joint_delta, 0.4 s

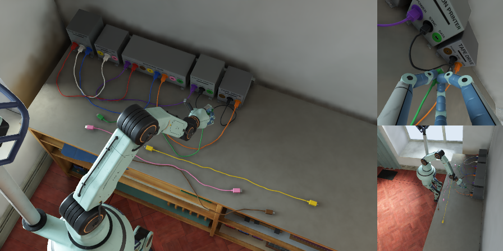R joints 23 41 107 -17 -29 73, 614 -244 909, 77 -21 -60, 6 -92 39, 5, tips 0 -14 146, 1 1 140, -12 10 147. Torso joints 286. Base. Camera -206 -454 2512, 41 15 -90, 36 -93 0

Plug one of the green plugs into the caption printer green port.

R487563397289497613519t500527482i481488483m534477470
